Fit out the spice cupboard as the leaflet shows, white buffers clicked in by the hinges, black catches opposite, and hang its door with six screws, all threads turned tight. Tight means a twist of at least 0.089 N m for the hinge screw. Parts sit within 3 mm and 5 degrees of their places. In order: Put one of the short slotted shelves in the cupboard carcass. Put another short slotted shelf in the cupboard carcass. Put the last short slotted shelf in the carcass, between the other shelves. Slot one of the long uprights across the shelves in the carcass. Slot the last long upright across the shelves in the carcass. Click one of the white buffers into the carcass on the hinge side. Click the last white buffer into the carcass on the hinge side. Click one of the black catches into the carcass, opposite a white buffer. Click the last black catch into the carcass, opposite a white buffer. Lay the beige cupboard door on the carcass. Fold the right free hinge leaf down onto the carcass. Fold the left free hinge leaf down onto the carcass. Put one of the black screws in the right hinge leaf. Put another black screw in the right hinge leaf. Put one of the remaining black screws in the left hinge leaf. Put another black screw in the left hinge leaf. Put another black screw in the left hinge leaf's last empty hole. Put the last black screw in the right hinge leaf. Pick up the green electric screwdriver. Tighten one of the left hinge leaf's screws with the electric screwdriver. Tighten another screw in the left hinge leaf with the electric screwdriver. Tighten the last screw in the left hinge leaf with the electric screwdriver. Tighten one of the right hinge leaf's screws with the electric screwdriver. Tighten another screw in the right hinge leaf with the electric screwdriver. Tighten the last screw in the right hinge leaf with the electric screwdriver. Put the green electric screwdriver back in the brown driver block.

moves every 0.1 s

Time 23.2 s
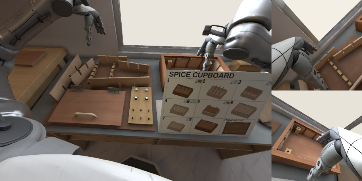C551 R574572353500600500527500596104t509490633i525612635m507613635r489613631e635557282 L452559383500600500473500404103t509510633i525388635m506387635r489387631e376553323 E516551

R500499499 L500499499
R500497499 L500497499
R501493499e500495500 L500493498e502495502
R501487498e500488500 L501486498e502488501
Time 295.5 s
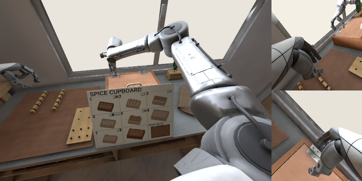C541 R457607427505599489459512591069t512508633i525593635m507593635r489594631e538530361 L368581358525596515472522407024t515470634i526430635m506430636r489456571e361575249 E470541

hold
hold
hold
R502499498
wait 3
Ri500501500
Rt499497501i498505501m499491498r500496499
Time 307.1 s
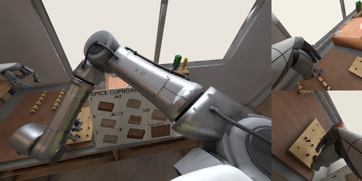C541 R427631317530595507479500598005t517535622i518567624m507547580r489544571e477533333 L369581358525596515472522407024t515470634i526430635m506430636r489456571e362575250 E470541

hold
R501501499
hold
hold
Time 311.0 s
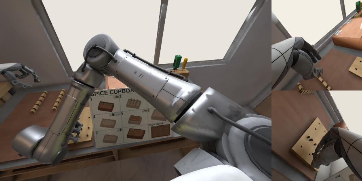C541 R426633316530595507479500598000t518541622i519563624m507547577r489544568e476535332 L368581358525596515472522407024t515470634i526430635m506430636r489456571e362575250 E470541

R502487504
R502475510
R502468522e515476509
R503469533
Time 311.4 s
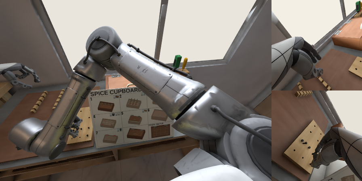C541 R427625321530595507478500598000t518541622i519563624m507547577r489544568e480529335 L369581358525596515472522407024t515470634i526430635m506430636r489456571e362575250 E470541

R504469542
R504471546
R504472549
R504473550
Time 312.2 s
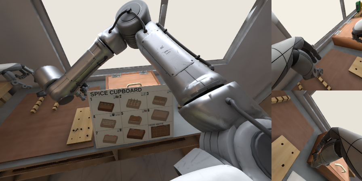C541 R430603360530595506479500598000t518541622i519563624m507547577r489544568e501515346 L368581358525596515472522407024t515470634i526430635m506430636r489456571e362575249 E470541

R522483551
R526485550
R530489548t499502499e530500512
R534493546e530500511
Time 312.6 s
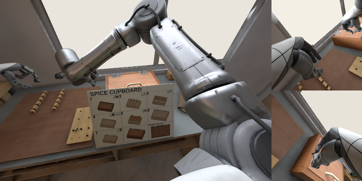C541 R440597381530595506479500598000t518540622i519562624m507547576r489544568e514514351 L368581358525596515472522407024t515470634i526430635m506430636r489456571e362575249 E470541

R538497543e532503511
R541500541e534505511
R544503538t500501500e535507510
R545505536e534508509
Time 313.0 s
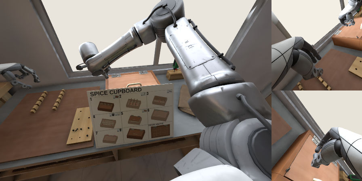C541 R456597399530595506479500598000t518542622i519561623m507547576r489544568e529514355 L368581358525596515472522407024t515470634i526430635m506430636r489456571e362575249 E470541

R547507535t500501501i500498501m500500505r500500503e534510508
R546507535t500503501i500496501e532509506
R546507534t501504501r500500503e530508504
R546507535t500501499i500499499m500501501e528509503
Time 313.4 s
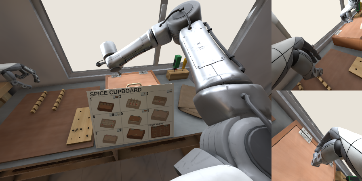C541 R474600413530595506479500598000t519544623i519559624m507546580r489544571e544517357 L368581358525596515472522407024t515470634i526430635m506430636r489456571e361575249 E470541

R544506534t500503499i500497499m500501498r500500499
R529504521i501496499m500500497r500500498
Rm500500497r500500497
Rm500500498
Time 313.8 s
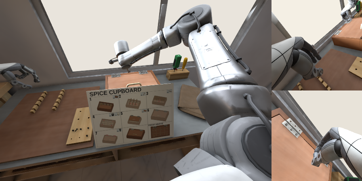C541 R486602423530595506479500598000t519545623i520558625m507547578r489544569e552519358 L368581358525596515472522407024t515470634i526430635m506430636r489456571e361575249 E470541

Ri500497498
Rt500503499m500500499r500500499
R501499499
hold
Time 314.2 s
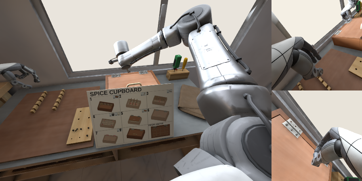C541 R486602423530595507479500598000t519545623i519557624m507547576r489544568e552519358 L368581358525596515472522407024t515470634i526430635m506430636r489456571e361575249 E470541

Rt500501501i500501502m500500501
Rt497489508i498516510m499498513
Rt494474513i502534513m498512540r500500501
Rt492454510i502544509m498548555r500500503
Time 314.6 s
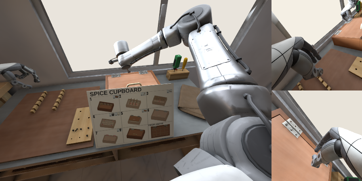C541 R486602423530595507479500598009t516534631i518574634m506545593r489544568e552519358 L368581358525596515472522407024t515470634i526430635m506430636r489456571e361575249 E470541

Rt493460503i507534501m499560543r500500504
Rt496474498m502546518
Rt498486497i504509498m502521502
Rm501512499
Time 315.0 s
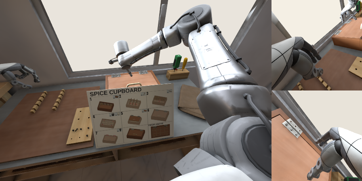C541 R486602423530595507479500598095t509494634i525605637m507604636r489544572e552519358 L368581358525596515472522407024t515470634i526430635m506430636r489456571e361575249 E470541

hold
Rt500501500i501503499m500499500
R496494495t501504501i500498500m500492500
R489486489500501501500t501508501i500495500m500489500
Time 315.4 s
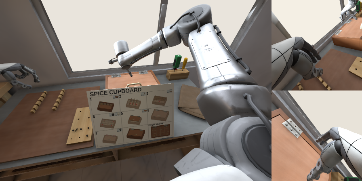C541 R486602422530595507479500598100t509492634i525608636m507607635r489544572e552519358 L368581358525596515472522407024t515470634i526430635m506430636r489456571e361575249 E470541

R479485480500501502500t502509500i500493499m500489500
R471489473500502502500t502510500i501496498m500489500
R465496467500502502500t502509500m500489500e472495499
R462498465500502502500t502509500i500497499m500489500
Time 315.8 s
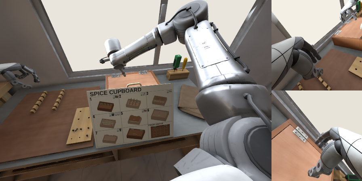C541 R474598413527596506481499598076t511504634i526600635m506593635r489544572e546516357 L368581358525596515472522407024t515470634i526430635m506430636r489456571e361575249 E470541

R460500463499502503500t502510500i500493500m500489500
R458500462499503503500t502510500i500490500m500489500
R458500461499503503500t502510500i500489500m500489500e461501496
R458500461500503503500t502510500i500489500m500489500e460500494
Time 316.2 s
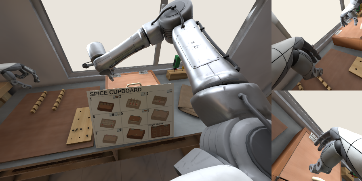C541 R457598397524597504485499599052t513516634i526590635m506579635r489544572e533515356 L368581358525596515472522407024t515470634i526430635m506430636r489456571e361575249 E470541

R458500460500502503500t502509500i500489500m500489500e460502493
R459502459499502503500t501509500i500489500m500489500e460504492
R461504458499503504500t501509500i500489500m500495500e461505491
R464506457500503504500t502509500i500489500m500496500
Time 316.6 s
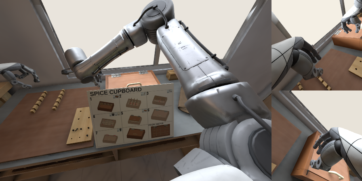C541 R440599381519598503489499599028t515527634i526576635m506566635r489544572e517515353 L368581358525596515472522407024t515470634i526430635m506430636r489456571e362575249 E470541

R468510455500503504500t501509500i500489500
R472513452499504505500t500507498i499496499m500495498r500500499
R477517451499504505500t500499500i500499500m501500500r501500500e469510489
R481519450499504505500t500500501i500498500m500501500r501500500
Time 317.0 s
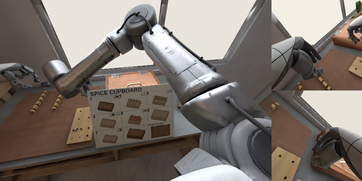C541 R427605361513599502494499600014t516536633i525568635m507563634r489544571e504519348 L368581358525596515472522407024t515470634i526430635m506430636r489456571e362575249 E470541

R487523450499504505500t500507498i500496499m500497499r500500499
R493526450499504506500t500499500i500499500m500501500r499500500
R498528453499504506500t500500501i500499500
R502527456500504505500t501511497i499495499m500496498r500500499
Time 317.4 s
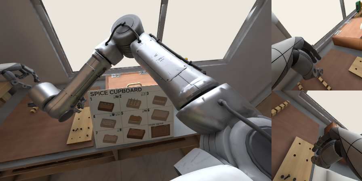C541 R423615341505600501500499600013t516535634i526566635m507564635r489544571e495525345 L368581358525596515472522407024t515470634i526430635m506430636r489456571e362575250 E470541

R503527462500504504500t500499500i500501500m500501500r500500499e481520492
R503527468499503503500t500498501i500501501m500501501r500500501e484519493
R502526478499502503500t499493502r500500501e488519495
R502523487
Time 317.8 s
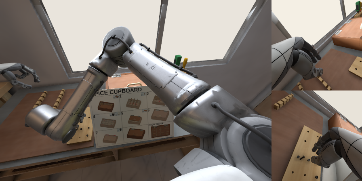C541 R423627328500600501504499600013t516536634i525565636m507565635r489544571e488533342 L368581358525596515472522407024t515470634i526430635m506430636r489456571e362575250 E470541

R502515495
R502506499
hold
hold
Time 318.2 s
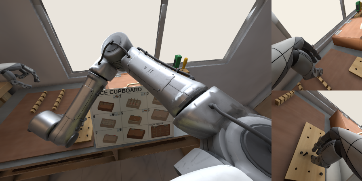C541 R423631327500600500505500600013t516536634i525565636m507565635r489544571e487536342 L368581358525596515472522407024t515470634i526430635m506430636r489456571e362575250 E470541

R502502499
R502506499
R502508499
R501507500
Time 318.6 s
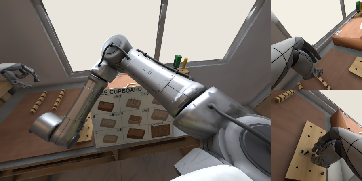C541 R423633326500600500505500600013t516536634i525565636m507565635r489544571e486537342 L368581358525596515472522407024t515470634i526430635m506430636r489456571e362575250 E470541

R501506500
R501506500
hold
hold
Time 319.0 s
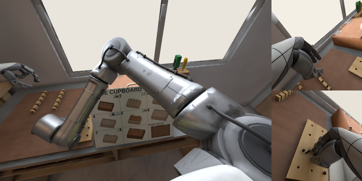C541 R423635327500600500504500600013t516536634i525565636m507565635r489544571e486539342 L368581358525596515472522407024t515470634i526430635m506430636r489456571e362575250 E470541

hold
Rt500502500i500497500m500498500
Rt501505500i500494500m500495500
R502499499i500494500m500495500
Rt501505500i500493499m500495500
Rt501504500i500494499m500495500
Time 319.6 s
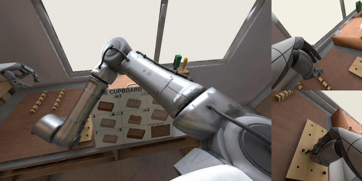C541 R423635326500600500504500600003t517540634i526559636m507560636r489544571e486539342 L368581358525596515472522407024t515470634i526430635m506430636r489456571e362575250 E470541

Rt500501500i500498500m500499500
Rt500502499i500499499m500499499r500500499
Rr500500498
Rt501505499i500497499m500497499r500500497
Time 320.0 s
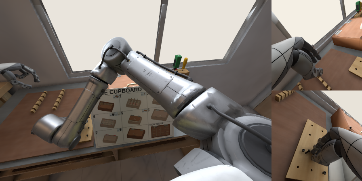C541 R423635326500600500504500600001t517541634i526557635m507559635r489544570e486539342 L368581358525596515472522407024t515470634i526430635m506430636r489456571e362575250 E470541

hold
hold
R501499500
hold
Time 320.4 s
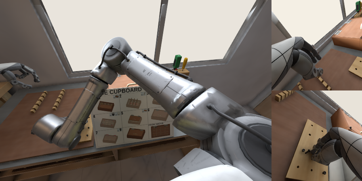C541 R423635326500600500504500600000t517542635i526556636m507558636r489544568e486539342 L368581358525596515472522407024t515470634i526430635m506430636r489456571e362575250 E470541

R501498500
hold
R501497499
R501496499
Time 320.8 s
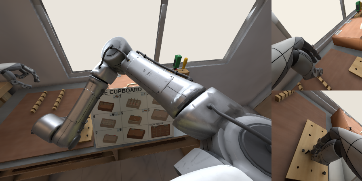C541 R423635326500600500504500600000t517542635i526556636m507558636r489544568e486539342 L368581358525596515472522407024t515470634i526430635m506430636r489456571e362575250 E470541

hold
hold
hold
R502497500
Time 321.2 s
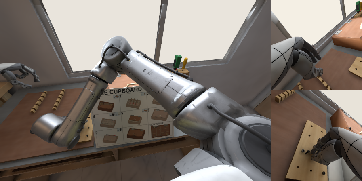C541 R423634326500600500505500600000t517542635i526556636m507558636r489544568e486539342 L368581358525596515472522407024t515470634i526430635m506430636r489456571e362575250 E470541

R502495500
R501491500
R501489499
R501489499
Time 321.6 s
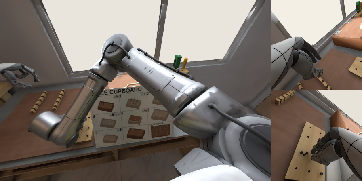C541 R423631326500600500504500600000t517542635i526556636m507558636r489544568e487537342 L368581358525596515472522407024t515470634i526430635m506430636r489456571e362575250 E470541

R502490499
R502493500
R501496500
hold
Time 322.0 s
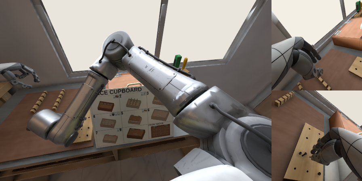C541 R423629326500600500504500600000t517542635i526556636m507558636r489544568e487535342 L368581358525596515472522407024t515470634i526430635m506430636r489456571e362575250 E470541

hold
R500487505
R498475511500499500500e507482502
R495468522500497500500e512477504
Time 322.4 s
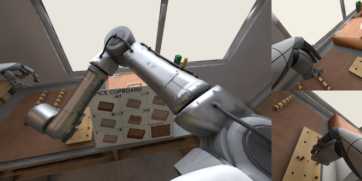C541 R422623329500600500503500600000t517542635i526556636m507558636r489544568e489532343 L368581358525596515472522407024t515470634i526430635m506430636r489456571e362575250 E470541

R492468532500496500500
R491469541500495500500
R492470546500494500500
R498472549500494500500e524488511
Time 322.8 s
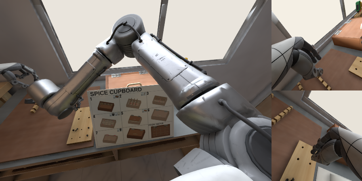C541 R418610347501600500496500600000t517542635i526556636m507558636r489544568e496524346 L368581358525596515472522407024t515470634i526430635m506430636r489456571e362575250 E470541

R505474552500494501500e527489512
R514478552500494501500e532492514
R521482552500495501500e535494514
R529487549501496501500
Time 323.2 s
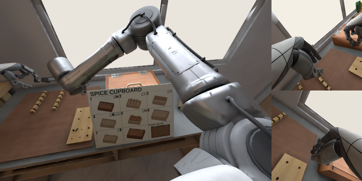C541 R424602368500600499488501599000t517542635i526556636m507558636r489544568e509519351 L368581358525596515472522407024t515470634i526430635m506430636r489456571e362575249 E470541

R535491547501496501500
R540495543500496500500
R544498541500497500500e543501511
R546500538501498500500e542501508
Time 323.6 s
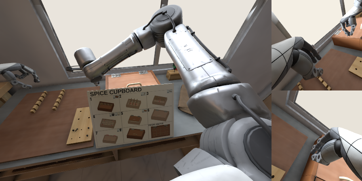C541 R440601386500600500483500599000t517542635i526556636m507558636r489544568e528519356 L368581358525596515472522407024t515470634i526430635m506430636r489456571e362575249 E470541

R547502536501498500500e542502506
R548503536500498500500
R547502536
R547502536500498500500e538505501
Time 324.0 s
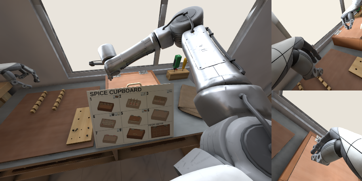C541 R459602402500600500480500598000t517542635i526556636m507558636r489544568e546520358 L368581358525596515472522407024t515470634i526430635m506430636r489456571e361575249 E470541

R547502536e536504499
R547501536500498500500e533505498
R548502536500498500500e531505497
R547503535e527506497
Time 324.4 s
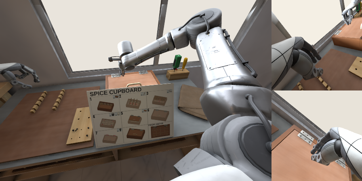C541 R478603417500600499477501597000t517542635i526556636m507558636r489544568e561521357 L368581358525596515472522407024t515470634i526430635m506430636r489456571e361575249 E470541

R546502535501498500500e524507497
R547502535501498500500e521507497
R547502536501498500500e517506497
R546502535500498500500
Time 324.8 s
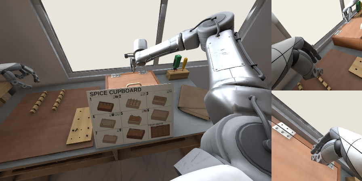C541 R497604432500600500474500597000t517542635i526556636m507558636r489544568e571523356 L368581358525596515472522407024t515470634i526430635m506430636r489456571e361575249 E470541

R545502534500498500500
R542503532
R538503529501499500500
R533506525501498500500e498509503
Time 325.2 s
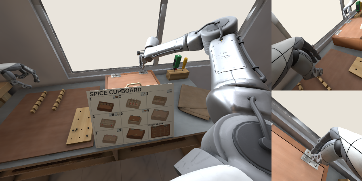C541 R514606445500600499472501596000t517542635i526556636m507558636r489544568e575526355 L368581358525596515472522407024t515470634i526430635m506430636r489456571e361575249 E470541

R527508520e495509504
R518512513e493511505
R510515506e493512505
R504509501
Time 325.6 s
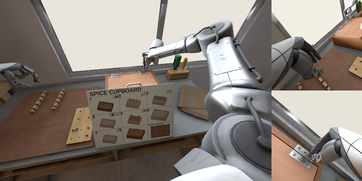C541 R521612451500600500471500596000t517542635i526556636m507558636r489544568e575529356 L368581358525596515472522407024t515470634i526430635m506430636r489456571e361575249 E470541

R501503499
hold
hold
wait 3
R499498497
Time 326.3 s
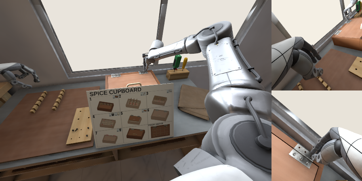C541 R521612451500600500471500596000t517542635i526556636m507558636r489544568e575530356 L368581358525596515472522407024t515470634i526430635m506430636r489456571e361575249 E470541

hold
R499498497
hold
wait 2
R500500498
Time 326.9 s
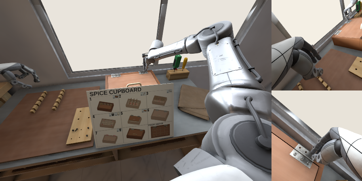C541 R521612450500600500471500596000t517542635i526556636m507558636r489544568e575530356 L368581358525596515472522407024t515470634i526430635m506430636r489456571e361575249 E470541

R499501498
R499501498
R499500498
R500500498
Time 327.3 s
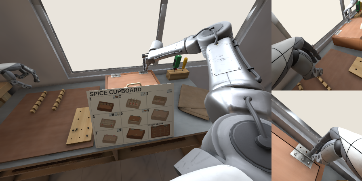C541 R520613450500600500471500596000t517542635i526556636m507558636r489544568e575530356 L368581358525596515472522407024t515470634i526430635m506430636r489456571e361575249 E470541

hold
hold
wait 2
R500499498
R500500498
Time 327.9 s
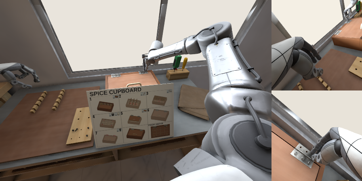C541 R520613450500600500471500596000t517542635i526556636m507558636r489544568e575530356 L368581358525596515472522407024t515470634i526430635m506430636r489456571e361575249 E470541

R500501498
R500501498
R500501498
hold
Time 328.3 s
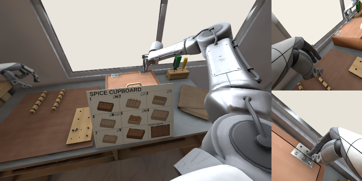C541 R520614450500600500471500596000t517542635i526556636m507558636r489544568e575531356 L368581358525596515472522407024t515470634i526430635m506430636r489456571e361575249 E470541

hold
hold
R500499499
hold
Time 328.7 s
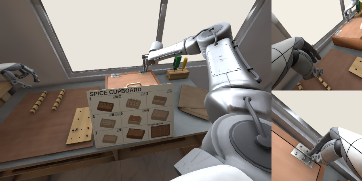C541 R520614450500600500471500596000t517542635i526556636m507558636r489544568e575531356 L368581358525596515472522407024t515470634i526430635m506430636r489456571e361575249 E470541

R499499499
R499500498
hold
R500501498
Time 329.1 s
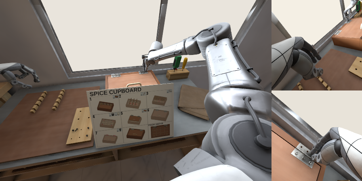C541 R520614450500600500471500596000t517542635i526556636m507558636r489544568e574531356 L368581358525596515472522407024t515470634i526430635m506430636r489456571e361575249 E470541

hold
hold
hold
R500499499
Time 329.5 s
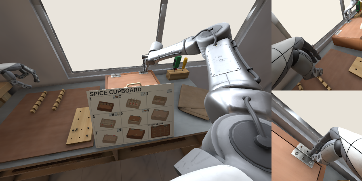C541 R520614450500600500471500596000t517542635i526556635m507558636r489544568e574531356 L368581358525596515472522407024t515470634i526430635m506430636r489456571e361575249 E470541

R500498498
R500497498
hold
hold
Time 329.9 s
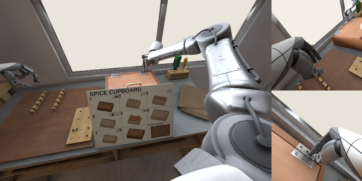C541 R520614450500600500471500596000t517542635i526556636m507558636r489544568e575531356 L368581358525596515472522407024t515470634i526430635m506430636r489456571e361575249 E470541

hold
hold
R500497498
R500496499
R500496499
